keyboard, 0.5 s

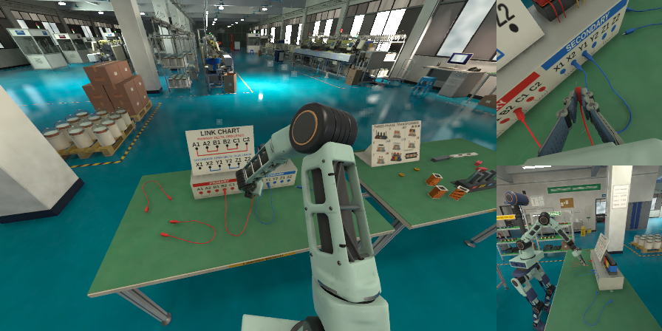R 37 646 602, 17 83 54, 95 0 -30, 12. Base. Camera 752, 0 61 79, 100 0 0

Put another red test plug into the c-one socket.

> a99 f28 w10 q24 x12
